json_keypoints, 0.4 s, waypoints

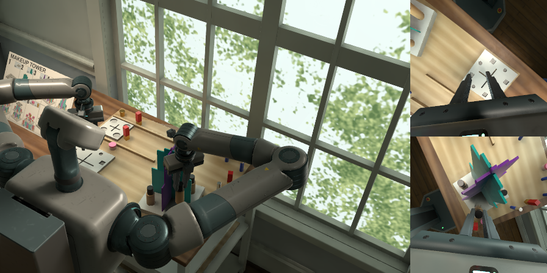R 465 -75 177, 9 14 -99, 85 -53 0, 22. L 488 359 137, -7 -7 -99, -70 71 0, 44. Base. Camera -521 -687 1372, 68 36 -64, 50 -86 5
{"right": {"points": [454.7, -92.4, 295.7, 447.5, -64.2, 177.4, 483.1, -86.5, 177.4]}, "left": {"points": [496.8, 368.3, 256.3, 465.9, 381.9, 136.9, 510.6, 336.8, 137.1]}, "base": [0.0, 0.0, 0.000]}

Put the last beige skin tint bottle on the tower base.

{"right": {"points": [453.7, -89.8, 245.9, 448.5, -62.8, 127.8, 478.8, -80.5, 127.6]}, "left": {"points": [497.0, 366.8, 257.3, 465.5, 381.2, 138.1, 510.1, 335.9, 137.8]}, "base": [-0.3, -0.2, 0.000]}
